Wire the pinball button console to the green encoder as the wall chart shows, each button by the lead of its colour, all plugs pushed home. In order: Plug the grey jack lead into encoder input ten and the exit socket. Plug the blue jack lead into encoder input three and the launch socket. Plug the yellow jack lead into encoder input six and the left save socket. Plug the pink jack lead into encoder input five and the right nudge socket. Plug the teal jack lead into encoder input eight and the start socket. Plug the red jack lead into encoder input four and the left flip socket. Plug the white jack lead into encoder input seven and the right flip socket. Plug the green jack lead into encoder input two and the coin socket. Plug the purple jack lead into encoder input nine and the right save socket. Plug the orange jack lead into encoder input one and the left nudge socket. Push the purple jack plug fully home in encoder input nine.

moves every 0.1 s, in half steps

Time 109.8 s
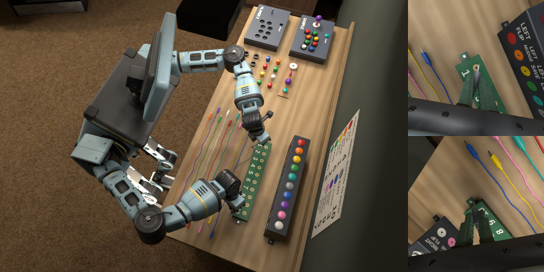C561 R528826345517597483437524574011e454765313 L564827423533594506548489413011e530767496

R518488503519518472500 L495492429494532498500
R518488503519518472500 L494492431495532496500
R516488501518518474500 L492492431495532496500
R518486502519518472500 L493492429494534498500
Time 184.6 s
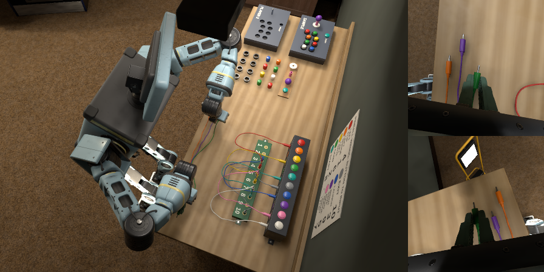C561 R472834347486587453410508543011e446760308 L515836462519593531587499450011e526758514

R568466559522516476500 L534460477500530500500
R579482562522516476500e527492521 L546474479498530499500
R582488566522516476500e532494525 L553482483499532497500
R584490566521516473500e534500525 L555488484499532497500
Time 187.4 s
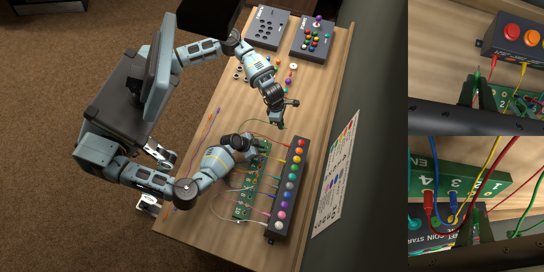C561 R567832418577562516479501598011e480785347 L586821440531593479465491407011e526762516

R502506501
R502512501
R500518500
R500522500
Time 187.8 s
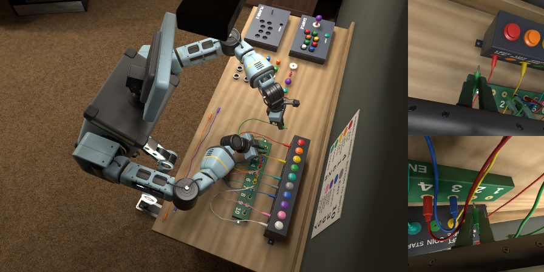C561 R567835418577562516479501598011e480787347 L586821440531593479465491407011e526762516

R500526500
R500530500
R500532500e500514506
R500536500e500516506
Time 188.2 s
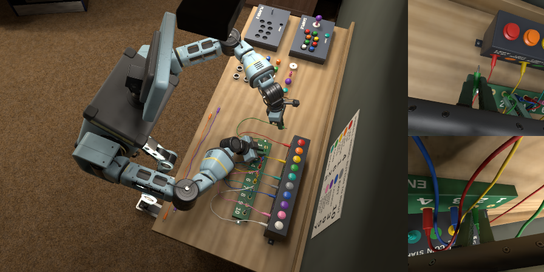C561 R567840418578561516478501598011e480790348 L585820440532593479465491407011e526762516

R502540501e500520508
R503542499e500520508
Re500514506
R501536498
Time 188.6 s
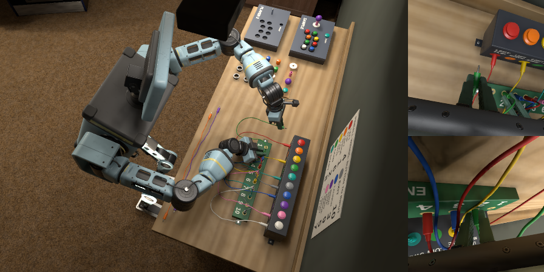C561 R567841418579559517478501598011e480792348 L585821440532593479465491407011e526762516

R500518500
R500500500
R500496500
hold
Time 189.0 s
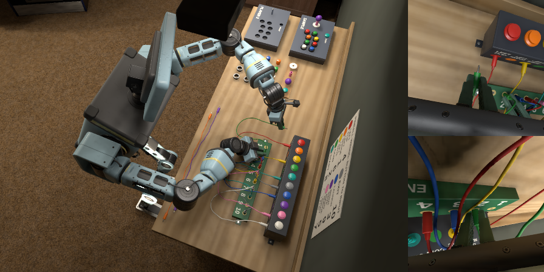C561 R567841418577562516478501598011e480791348 L586821440531593479465491407011e526762516

R500494500
hold
R500496500500502500510
R500496500501502498509
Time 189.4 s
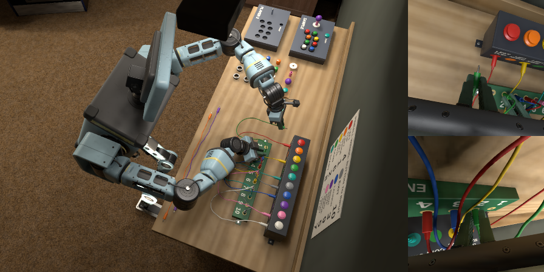C561 R567841418577562516479501598012e480790348 L586821440531593479465491407011e526762516

R500496500501500498500
hold
R496498499
R476480495
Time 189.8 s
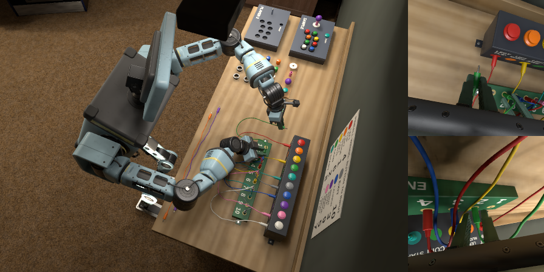C561 R567840418577562516479501598020e480790348 L586821440531593479465491407011e526762516

R454458488499500502500e489466463 L497500495
R433450479496496505500e484450451 L487500469
R421452471491490510500 L477500438
R420472460486486517500 L468500415501500498500
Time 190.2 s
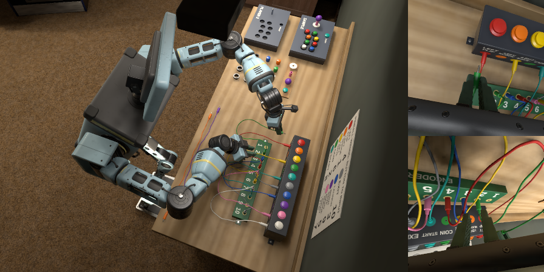C561 R554830414574565516476503597020e476781338 L583821434531593479465491407011e527762511

R424486455482482524500 L464498401
R424496453479480527500 L461502396
R427498452480478525500e468450461 L463502398e503494415
R427498452480478525500e467452465 L468510402498500499500e497496415
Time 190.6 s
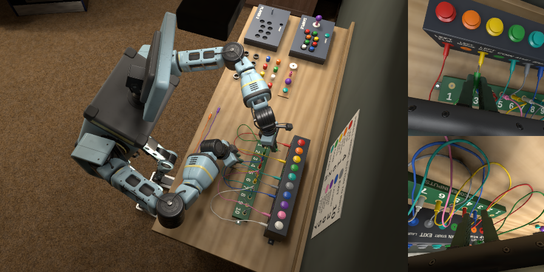C561 R535828402558580515459512590020e469771327 L574821409532593479465491407011e529761493

R425496451480480525500e466458466 L476520411e495512421
R425498451480480525500 L494544437e498528439
R426498450477478526500 L513560464
R426500450477478526500 L520558483
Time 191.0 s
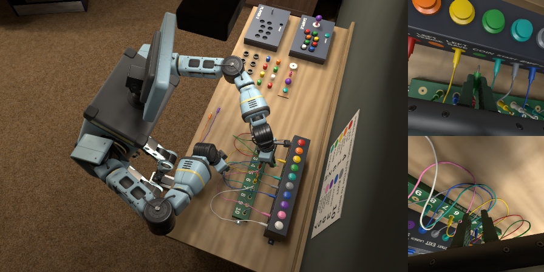C561 R519827391540591509443517580020e462763320 L574832397532593479465491407011e528766479

R426500450479480527500 L517542493
R424504449479480527500e471476480 L509524497
R426508450480480525500
R426512450480480525500
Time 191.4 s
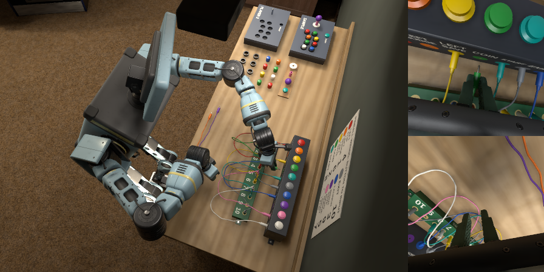C561 R503828380522598499428517568020e455758315 L575836396532592479465491407011e528770477

R426514448480480525500
R426518448478480524500
R428522448478480524500e481492488
R428524448480480525500
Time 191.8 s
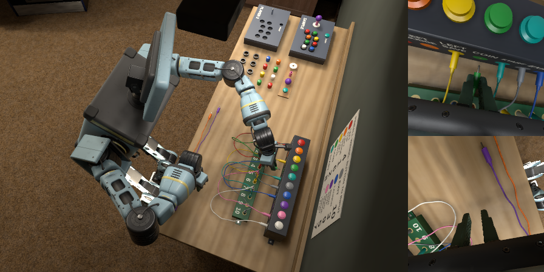C561 R488832370507599487418513555020e449758311 L575836396532592479465491407011e528770477

R429528446480480525500
R428530448480480525500
R430528449480482525500
R440524456481484521500e494504494
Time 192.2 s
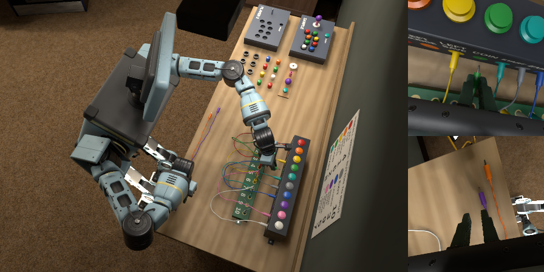C561 R471838357490595470408503539020e446760308 L575836396532592479465491407011e528770477

R456518467487488515500
R476508482493494508500
R492502493497498503500 L500502500
R500500500
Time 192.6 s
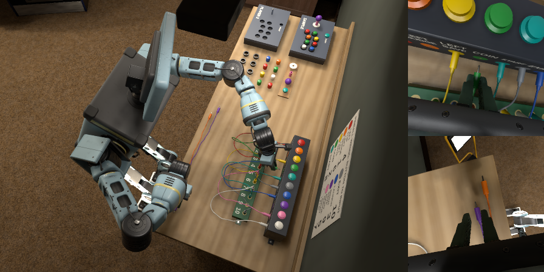C561 R466840354487593465406500535020e445760307 L575836396532592479465491407011e528770477

hold
hold
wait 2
L506502500
L511502497
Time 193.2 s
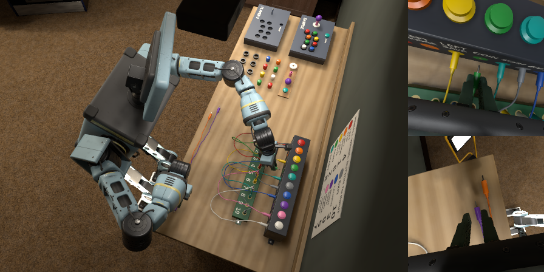C561 R466840354487593465406500535020e445760307 L576836396532592479465491407011e528770477

L519502493
L524502491
L526500489
L530500491
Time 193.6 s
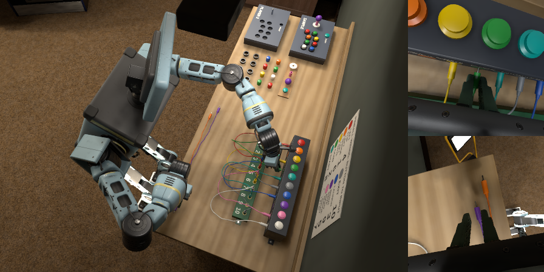C561 R466840354487593465406500535020e445760307 L580836394531593479465491407011e527772473

L528500490
L528500490
L523500493
L523500495
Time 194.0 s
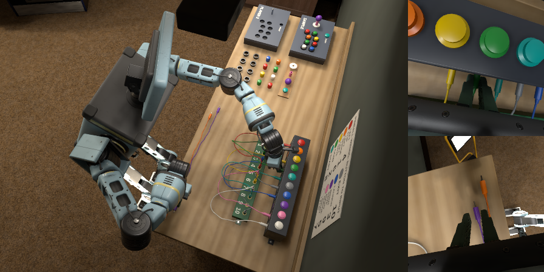C561 R466840354487593465406500535020e445760307 L582836394530593480465491407011e526774469

L511500499
L499500502
L497500503
hold
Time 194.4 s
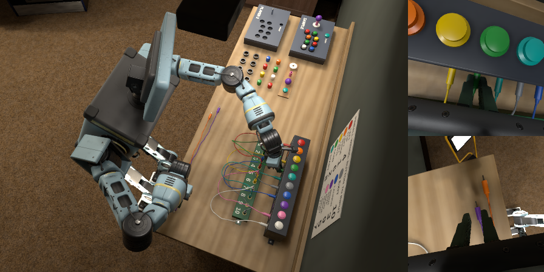C561 R467840354487593465406500535020e445760307 L582837394532592479465491407011e527773472

hold
L497498501500500500510
L497498501500500500509
hold
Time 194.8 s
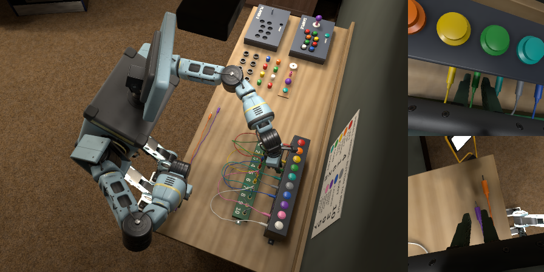C561 R467840354487593465406500535020e445760307 L581836394532592479465491407021e527772472

hold
L497496501
L491472508
L483446516502496501500
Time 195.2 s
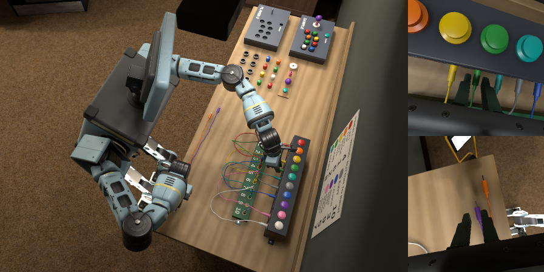C561 R467840354487593465406500535020e445760307 L581834395532592479465491407020e528771474

L466444535503486499500
L454458555503474497500
L452474567504468495500
L454488567504466495500
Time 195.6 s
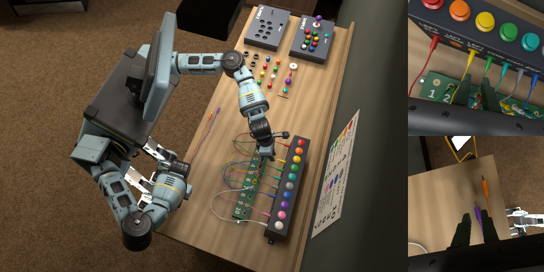C561 R466840354487593465406500535020e445760307 L572824405537592487481494402020e528760484

L454494567504464495500e493460542
L454494567506464494500
L451492569506464494500
L449494568504464495500
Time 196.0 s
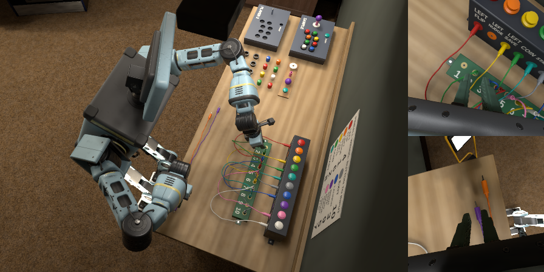C561 R466840354487593465406500535020e445760307 L561823420543590501507498400020e526753493

L451494571504462495500
L451498569506464495500
L449500568506464495500
L449502568506464495500e493484523
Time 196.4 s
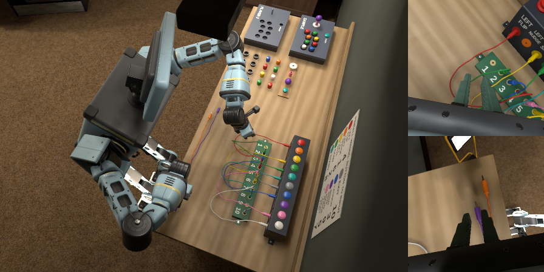C561 R467840354487593465406500535020e445760307 L550822435545588516534500406020e525749499

L449506568506464495500e493486521
L449510568506464495500e495490517
L450514566504464495500
L450520566504464495500
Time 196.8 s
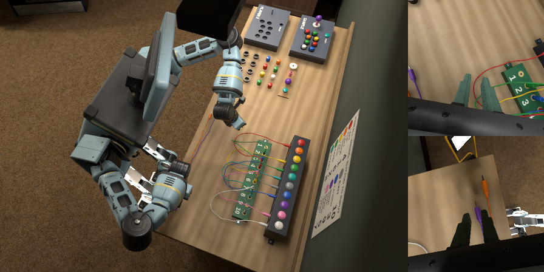C561 R467840354487593465406500535020e445760307 L540823449542586529555501417020e524747504

L449524568506464495500
L448528567506464495500
L446534567504464495500e502512513
L448536566504464495500
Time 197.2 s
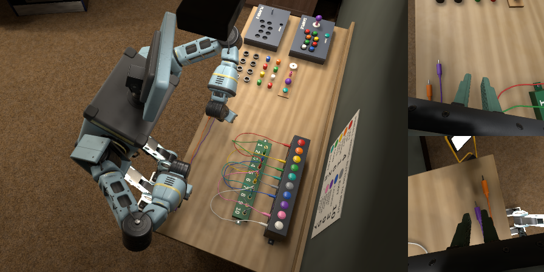C561 R467840354487593465406500535020e445760307 L527830465535583545578501438020e524749507

L448538566506464495500
L448538566506464495500
L455532555504470495500
L467524540501478496500
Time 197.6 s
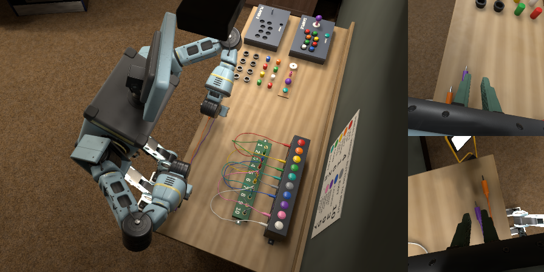C561 R467840354487593465406500535020e445760307 L516837479525579555591500459020e525755511

L480514523503488499500
L494504506502496501500
hold
hold
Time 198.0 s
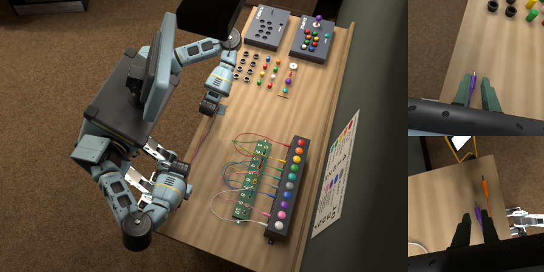C561 R467840354487593465406500535020e445760307 L514839482522579558594500465020e526757512

R498516499500496500500 L500514500e502500492
R498530499500494500500 L499528502
R498534499500496500500 L499534502500498500500
R498530499500498500500 L500532500
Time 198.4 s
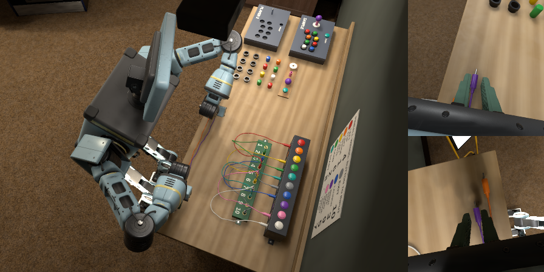C561 R466845354488593464405500532020e446763307 L514844482522579558594500465020e527759510

R500524500500498500500 L499526502
R500518500 L498518499
R500510500 L498508499
L500502500
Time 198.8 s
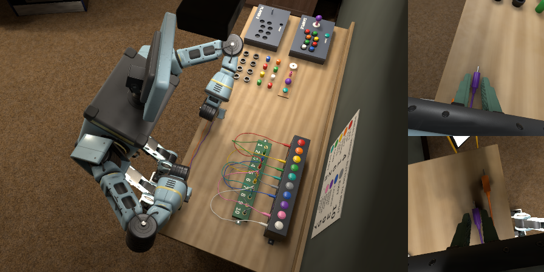C561 R466849354488593464405500531020e447766308 L514848482522579558594500466020e528762509

R500504500500500500480 L500504500498500499480
hold
R500504500
hold
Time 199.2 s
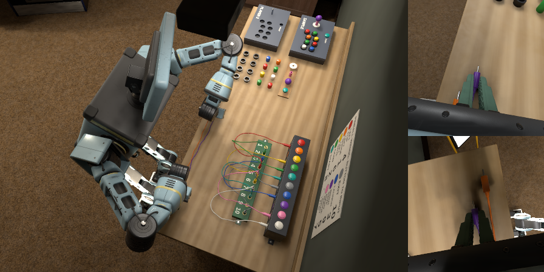C561 R466849354488593464405500531011e447766308 L513848483522579558594499466011e528762509

hold
hold
R506478508500494500500e505480506 L500474487490496499500
R511452518500486500500 L494446471482492498500
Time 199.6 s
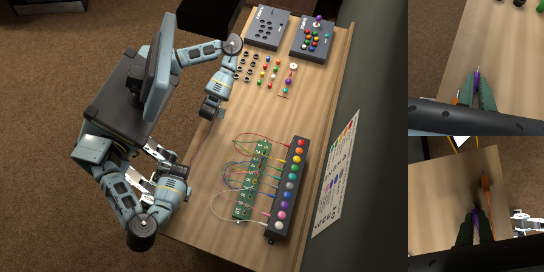C561 R466847354489592464404500530010e448764308 L513846481521580556594498467011e527760510

R516434522500478500500 L492430458474488496500
R519432519500474500500 L493430443470486497500
R533440508500472500500 L504442426468484496500
R544458495500470500500e491472503 L515464411468484496500
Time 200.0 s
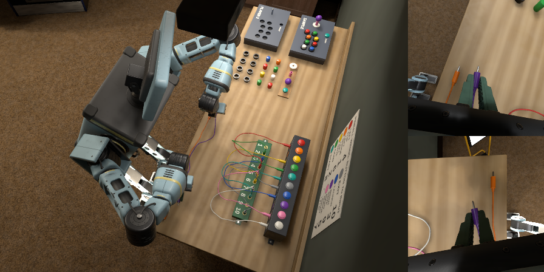C561 R471833358496593462401500511010e448756311 L512831469519590539597489478011e524752515

R552474483500470500500e488482498 L523482398468484496500e502490467
R553484477500470500500e487494494 L526488395468486496500
R556488474500470500500e488498492 L529490394466486494500
R560492470500470500500e488500492 L529494394466484494500
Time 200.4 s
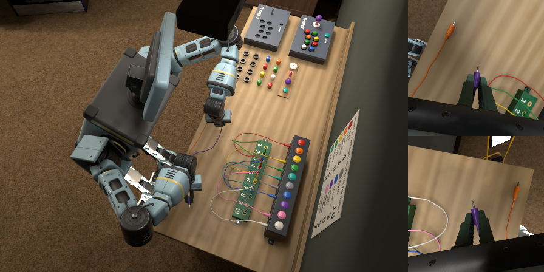C561 R483829353504593462401499488010e445754310 L518828446518597518598483494011e525750507

R560494470500470500500e490502493 L529492394466484496500
R557494472501468498500e488502492 L530490392466486496500
R557494472501468498500 L530490392466486494500
R558494470500470500500 L529492394466486494500
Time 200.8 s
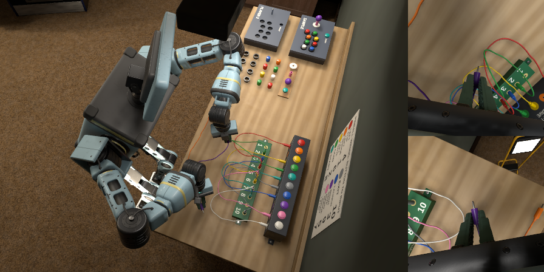C561 R496827347513593465406500465010e443754308 L524826422521598496597480510011e526752497

R557494472500470500500 L529490394466486496500
R559494472501468498500 L530490392464484495500
R559492472499468497500 L530490392464484493500e501514450
R557492472498470499500 L532488393466484494500e498514445
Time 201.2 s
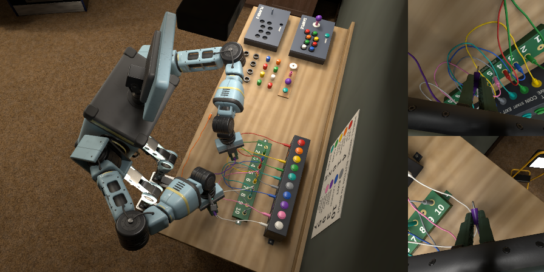C561 R509826341521593469417500444010e442756307 L531823399526593474594481527011e527756487

R556494474500470500500 L532488393466486494500e498518447
R556494474500470500500 L531488394466486494500e496520446
R556492474501468498500 L530486396466484494500
R556494474501468498500 L530488398466484494500
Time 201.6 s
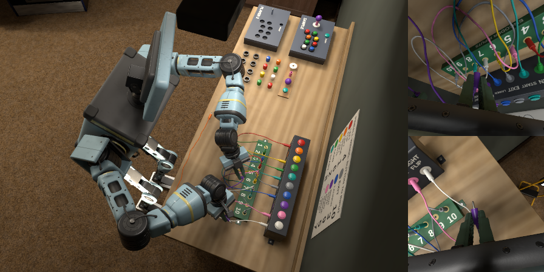C561 R520825336527593473430499428010e443757307 L537820378532585458590485541011e526760475

R557494472500470500500 L529496402464486493500
R556492474500470500500e516502509 L527508412466486494500
R556492476501470498500 L518534441468486494500
R554492475499470497500 L510554469472488495500
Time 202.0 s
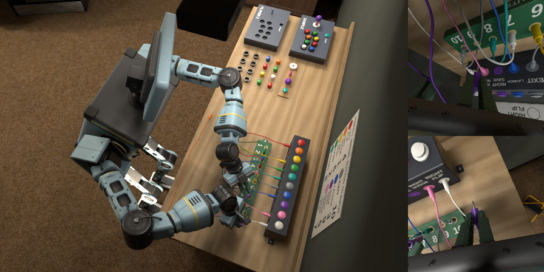C561 R533823330532593481449500414010e446759309 L543820358541571443584494554011e525770464

R547496477498474499500 L504556489478492497500e504554499
R536496484500480500500 L501546496486494498500
R519498491500488500500 L500526500492496498500
R505498497
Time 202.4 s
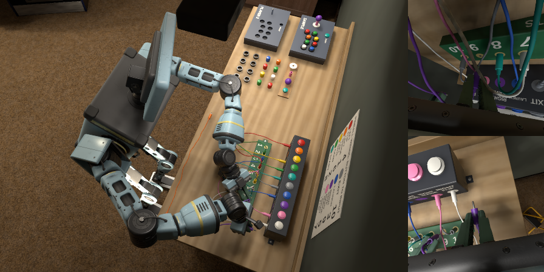C561 R542822325535593487465500406010e449761310 L543832355547561436580501560011e525779464

hold
hold
hold
hold
L506504500508500509500
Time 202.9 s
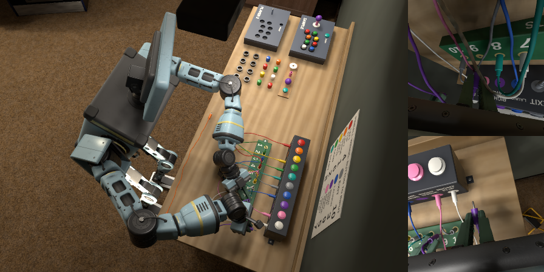C561 R542822325535593487465500406010e449761310 L544832355547561436580500560011e525779465

L510506501515500519500
L513506500521500526500
L513508500525500529500
L513508500523500528500
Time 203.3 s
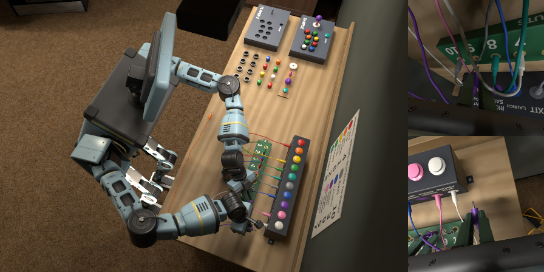C561 R542822325535593487465500406010e449761310 L546833355535577446580506560011e523776460

L511512499521500527500
L505518497516500522500
L499520496510500514500
L493514496
